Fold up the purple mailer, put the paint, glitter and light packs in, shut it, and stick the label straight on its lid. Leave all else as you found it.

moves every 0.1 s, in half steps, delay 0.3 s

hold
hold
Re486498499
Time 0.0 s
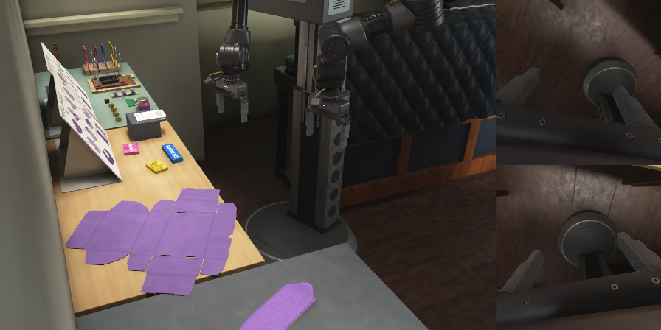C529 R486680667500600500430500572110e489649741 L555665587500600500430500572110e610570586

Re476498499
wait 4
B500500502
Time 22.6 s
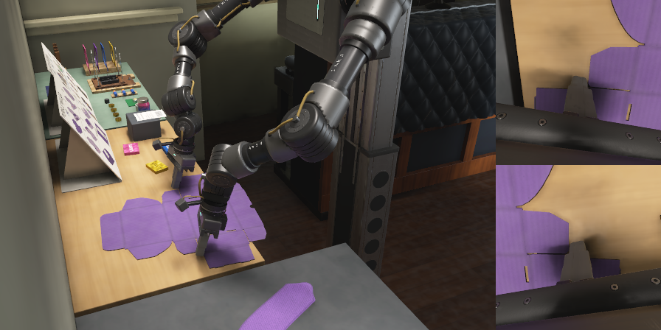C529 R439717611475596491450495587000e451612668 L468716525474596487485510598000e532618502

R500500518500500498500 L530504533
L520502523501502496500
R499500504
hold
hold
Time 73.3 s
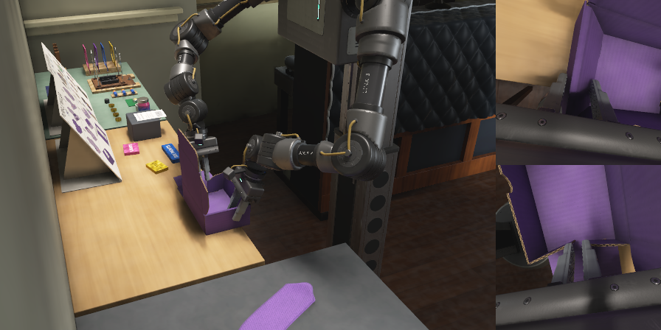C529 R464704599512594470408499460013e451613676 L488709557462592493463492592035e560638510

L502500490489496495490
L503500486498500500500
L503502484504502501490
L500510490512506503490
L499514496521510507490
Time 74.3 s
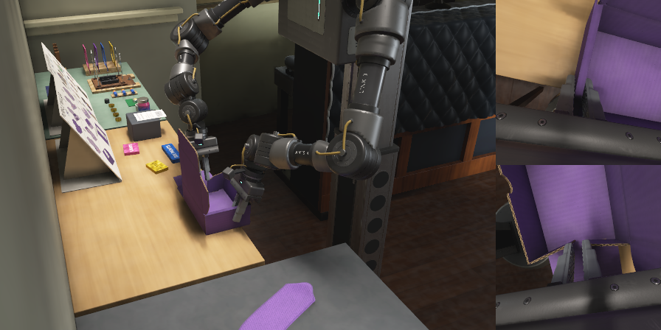C529 R464704599512595470408499460013e451613676 L489711555465593486460499592013e559638511

L501524496500500498495
hold
hold
hold
hold
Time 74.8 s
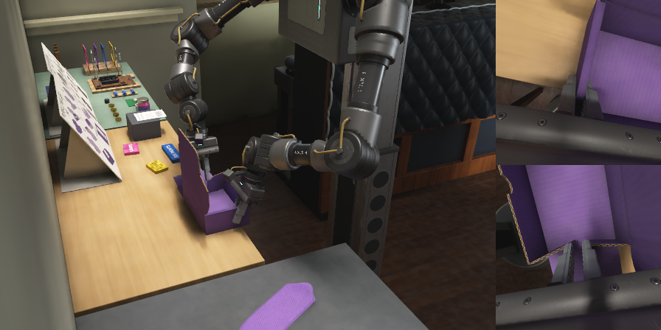C529 R464704599512594470408499460013e451613676 L489712555465592485460500592009e557637511

hold
R498490508e490486498 L500512498
R499464512504502499487e481474510 L500504498
R500454527496512499500 L499502504
R500460545486524499500 L497502512
R505472562480532500500 L500502520
R508480565478534499500 L501502525502502498500
R511490564478534499500 L499502522
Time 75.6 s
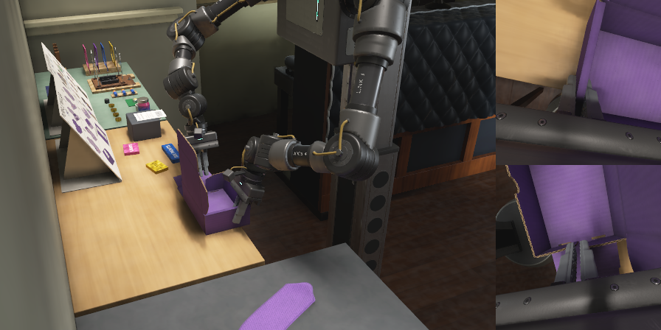C529 R464699601512595470407499463000e449610680 L489712555465592485460500592009e558638511

R515498561478534499500 L499502516
R520510560478534499500 L500502510
R524518559476534499500
R526524557476534499500
R529528555478534499500
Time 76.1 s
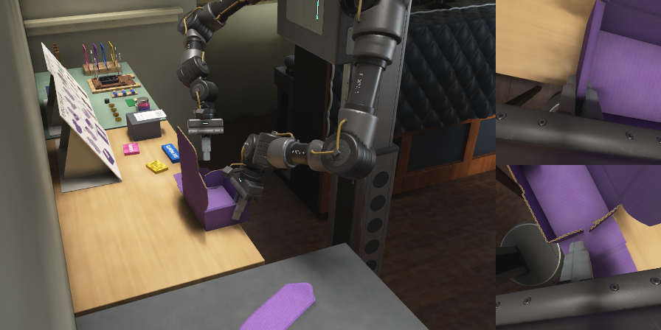C529 R466695616501588452401496490000e456612709 L488711559465593485461500592009e557639514

R527530553477534501500
R528532551477534501500e576522554
R524536550477536501500
R521540546478536499500
R512550539478536499500
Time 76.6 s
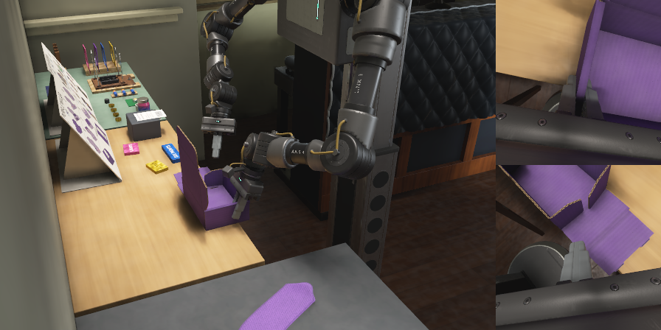C529 R473700630487577438402498519000e474618730 L488711560465593486461500592009e557639514

R501556531477534501500
R491560521477534501500
R483560511477534501500
R469556499478536499500
R461548491480536500500
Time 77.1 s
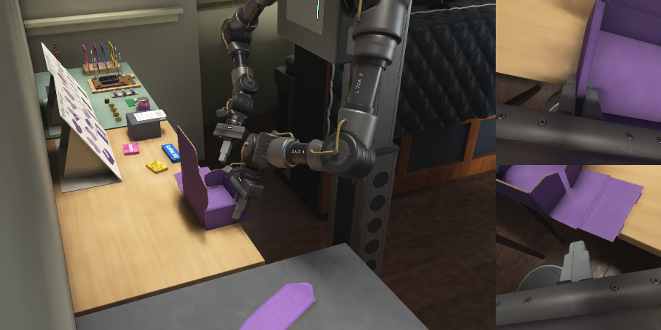C529 R476711640468565432412505546000e491625736 L488711560465593486461500592009e557639514

R449532483480536500500
R447512480480532498500
R461476489488518491500e489500495
R484442499497504485500e460462540
R500426502503494476500
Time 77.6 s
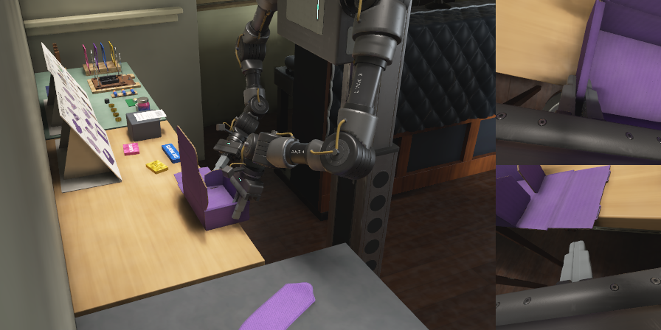C529 R467723640446552434430517570000e504639724 L488711560465593486461499592009e556639514

R507428495506494473500
R511436488506492471500
R512442482506494473500
R507462487504496480500
hold
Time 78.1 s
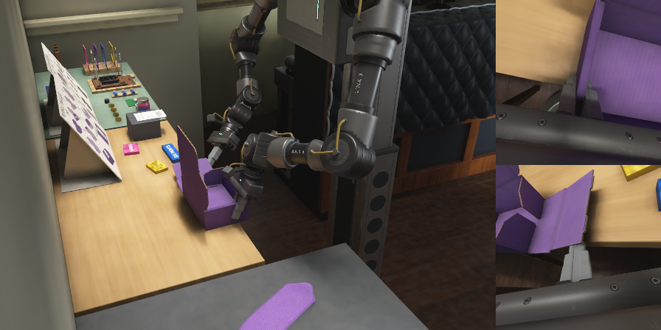C529 R465711639452558434436528572000e496631733 L488711560465593486460499592009e557639514

hold
hold
R501470469503494484500
R503440441506490471510
R503424423510492463500e409468459
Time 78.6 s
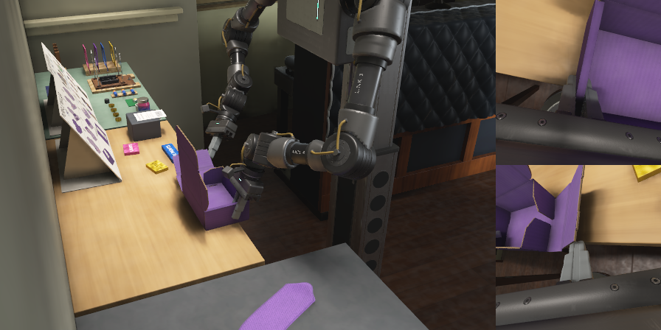C529 R466703637462566436438534571000e490624736 L488711560465593487461498592009e557639514

R511436423512496464524e410478441
R516462428513498470500e426494428
R519490432509498477517e449508423
R518514436505498485500
R512528443502498490517
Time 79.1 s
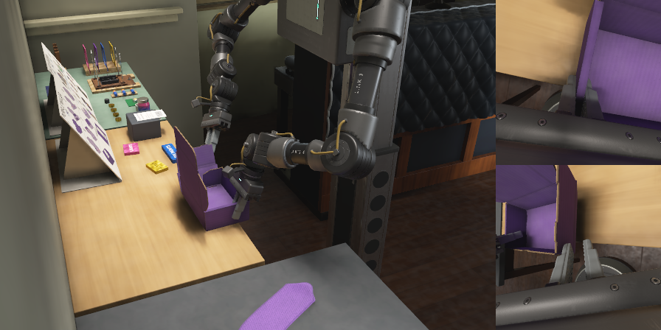C529 R467692624480576438443542571023e475620730 L488711560465593486460499592009e557639514

R504540456
R499544457497500497504
R498552454
R493552457502502500492
R494546470515506505500
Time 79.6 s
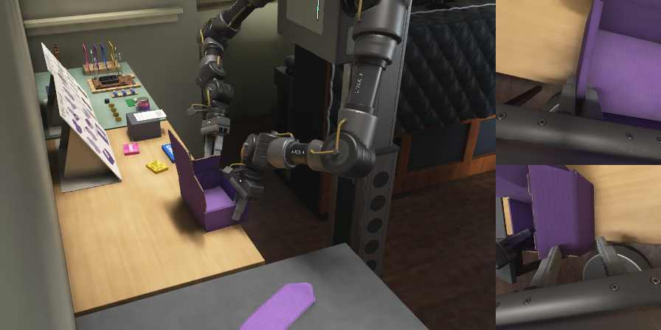C529 R470695611490581442447545572056e470625714 L488712559466593484458501591009e557639514

R491532486526512512484
R490524498533516516500e495516439
R490520500535516516496
R489524502537516516500
R492522507537516516497
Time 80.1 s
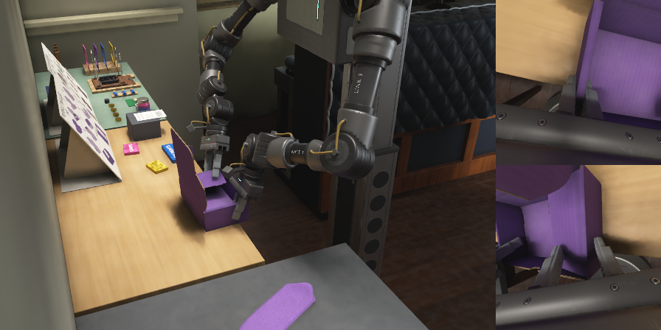C529 R469705604486584448449539577041e471630704 L488712559466593484459500591009e556639514

R496520509537518516500
R495516511537516516500
R495512511535516516500
R495508511531514515492
R496506509522510511500
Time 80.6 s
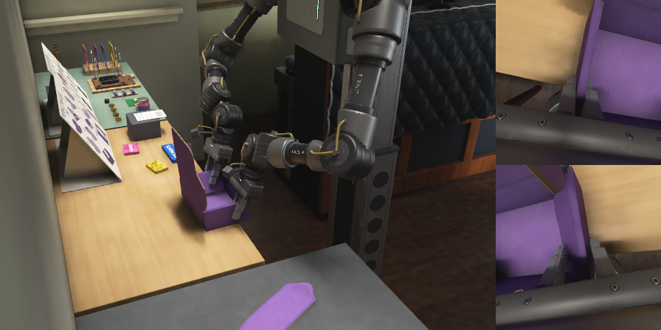C529 R467709605468593481458504591035e476638685 L488712560465593485460500592009e556639514

R496502509511504505490
R493500513502500500500
R491502514497498497490
R492508508487494493490
R496516501481490492490
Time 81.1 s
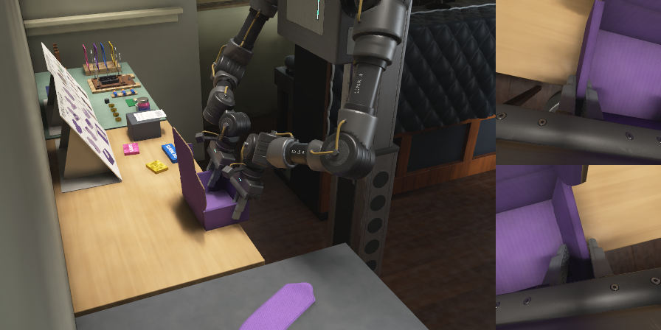C529 R467710606460592498465486593028e483642678 L488712560465593486461500592009e556639514

R498522502485492493491 L500502498500502500500
R499530504495496497493e472480504
R500530502500500498494e487492493
R500522500500500498491
hold
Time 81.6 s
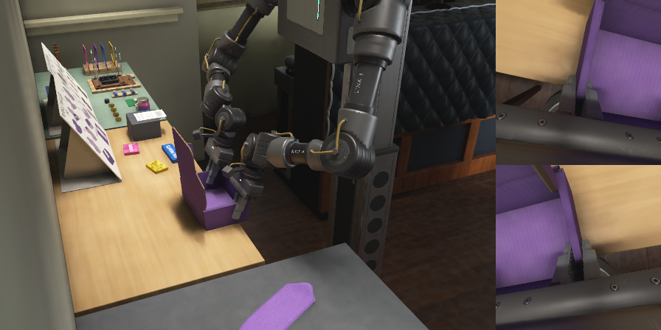C529 R466710607465592484460500591011e474636686 L488712560466593485460500592009e556639515

R500522502
hold
hold
hold
R500514502
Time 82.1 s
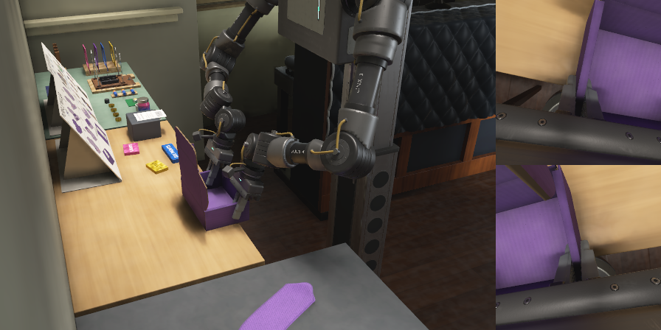C529 R466711608465592484460500591009e473635685 L488712560466593485460500592009e556639515

R500506502500500498521 L498502500500502500521
hold
R500504500
R500504500
hold
hold
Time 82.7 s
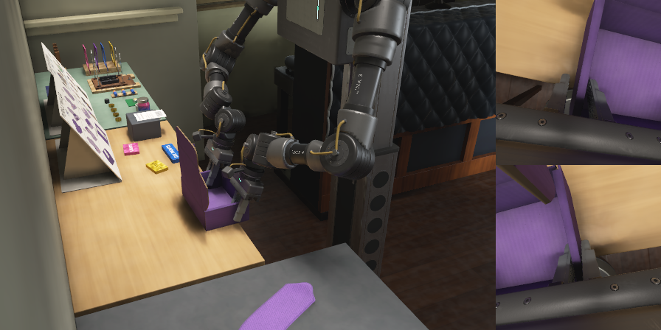C529 R466712608465592485459500591018e473636685 L488712560466593485461500592030e556639515

R500496500 L500494500502500500500
R498470498498498498500 L496472499504500501500
R495442495495498497500 L491444496508500502500
R493422494493498496500e529520508 L489424495507500504500e540530544
R493422496494498499470 L489422495503500503470e535544581
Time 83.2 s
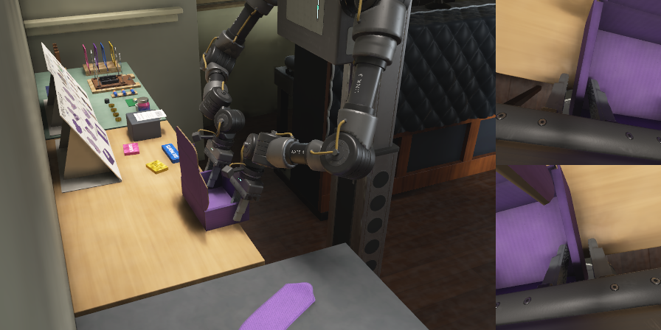C529 R466710607466593484459501591030e474636686 L488710560465593486461499592030e558640514

R491440496500500500500 L491442496e521540593
R495472495505502503500e552532458 L495474497495498497500e502528574
R497500493e528516473 L494500501e483504521
R501518494e494496501 L495518503e473486472
R498530498e466482515 L498530500498498500500e469470438
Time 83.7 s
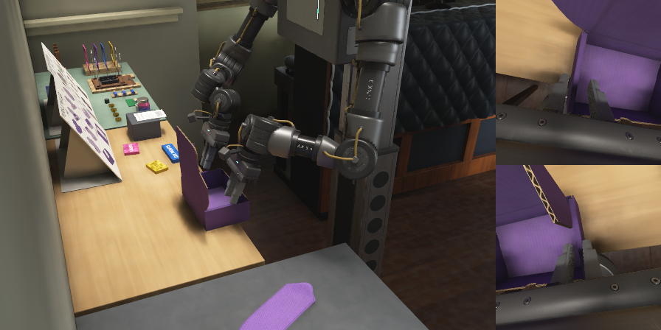C529 R465695607468593481458504591007e481641685 L486695559464593490461495592022e565647527

R500536500e455474519 L500536500e468464432
R500528502500500500500e466478513 L500528498e478472452
R500520502 L502520498
R500518502
hold
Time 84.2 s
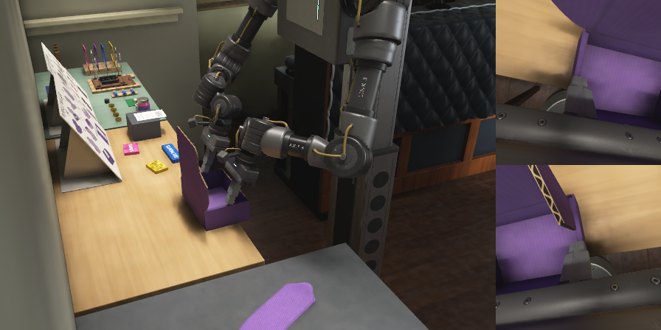C529 R464699605466592483459502591000e480640684 L485699559464592487460498592000e559644522

hold
hold
R502494500 L502494500
R502472500 L500472500e521538582
R503456507500492498500 L511454488500504500500e538544598
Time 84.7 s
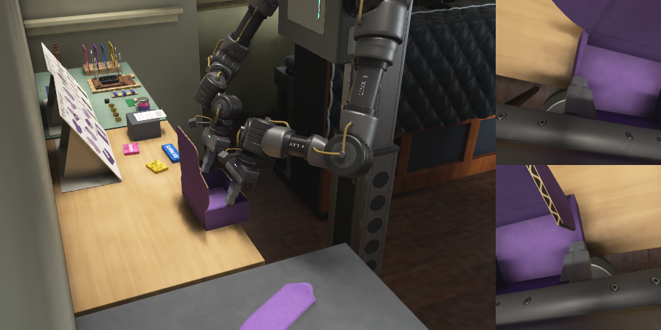C529 R464700606465592482459502591000e478639684 L485700559463592487460497592000e558642519

R509462523500478500500e585536494 L539450463501508506500e561522540
R513476542502466500500e573528530 L564454440499512512500e579492456
R513488554502458502500e532508567 L573458428501514513500e583456375
R503494562502456502500e472478598 L576462426502516511500e591434356
R495502571502458500500e436452623 L573466428503518507500e605428376
